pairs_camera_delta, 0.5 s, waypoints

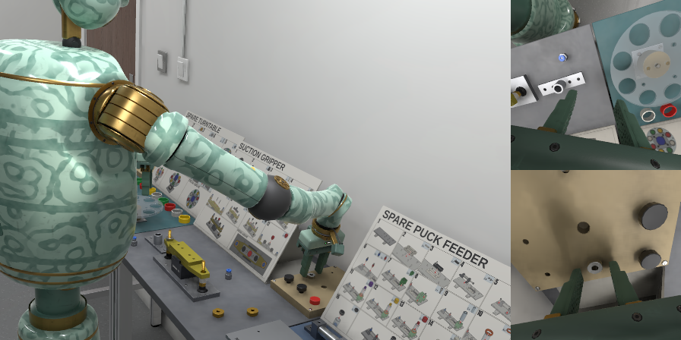R 145 257 1571, -20 85 49, -85 9 -52, 37. L -314 51 1767, -7 95 30, -4 -30 95, 52. Base. Camera 741, 7 -95 -30

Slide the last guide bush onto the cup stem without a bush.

R: position x=+0 y=+5 z=+2 rotation rx=+0.1 ry=+0.1 rz=-0.5 grip=-22
